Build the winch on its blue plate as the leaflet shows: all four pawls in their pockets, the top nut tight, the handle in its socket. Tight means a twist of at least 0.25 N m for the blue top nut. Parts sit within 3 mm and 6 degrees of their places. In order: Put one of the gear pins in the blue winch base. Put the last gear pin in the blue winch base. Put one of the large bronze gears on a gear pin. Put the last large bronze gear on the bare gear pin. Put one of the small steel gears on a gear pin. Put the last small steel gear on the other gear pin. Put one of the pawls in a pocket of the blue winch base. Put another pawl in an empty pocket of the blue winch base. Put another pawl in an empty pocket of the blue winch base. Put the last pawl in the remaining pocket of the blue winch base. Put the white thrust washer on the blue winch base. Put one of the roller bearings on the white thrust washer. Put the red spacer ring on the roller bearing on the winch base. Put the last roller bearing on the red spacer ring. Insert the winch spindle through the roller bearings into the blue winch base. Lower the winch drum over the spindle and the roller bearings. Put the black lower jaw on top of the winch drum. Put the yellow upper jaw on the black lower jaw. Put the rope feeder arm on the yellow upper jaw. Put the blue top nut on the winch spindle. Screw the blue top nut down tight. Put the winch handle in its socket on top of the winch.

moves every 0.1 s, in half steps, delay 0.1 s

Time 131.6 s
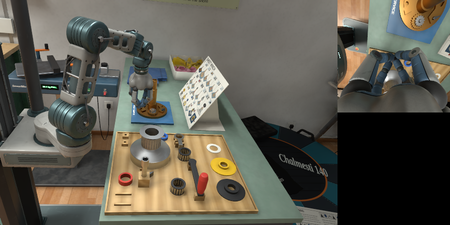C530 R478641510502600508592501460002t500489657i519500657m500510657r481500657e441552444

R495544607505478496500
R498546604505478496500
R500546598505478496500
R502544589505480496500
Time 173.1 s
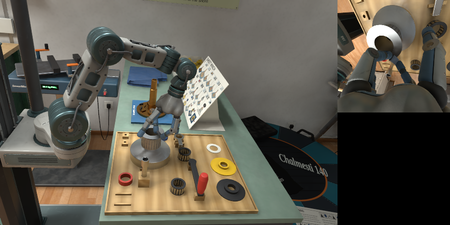C530 R503639451473594482566504425020t500481657i597500656m500520657r402500655e455556437

R501504506474496520500
R499506507475496518500
R498506505477496517500
R496506502479496516500
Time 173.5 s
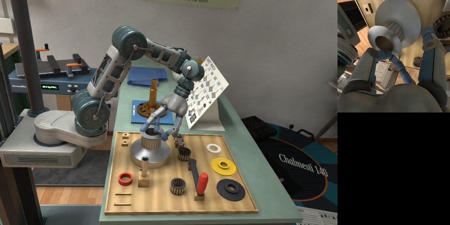C530 R504639452460586467566502425020t500481657i597500656m500520657r402500655e474559465

R496506502484496514500
R494504501489496509500e517508563
R493506499
R497510497
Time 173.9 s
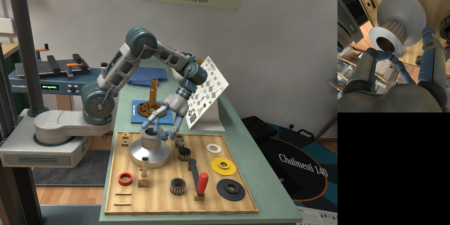C530 R503639453456580461567501426020t500481657i597500656m500520657r402500655e479562476

R500508496496500502500
Rt500504498m500493497
Rt500501499m500498499
Rt500499500m500501500
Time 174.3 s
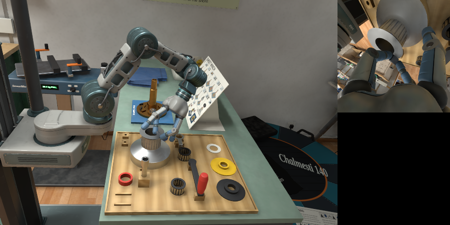C530 R503641452455579459567500426020t500481657i597500656m500520657r402500655e479562478

Rt500497500m500504500
Rt500494500i502500499m500505500r498500499
Rt500492500i514500492m500507500r487500493
Rt500494500i518500489m500504500r482500489
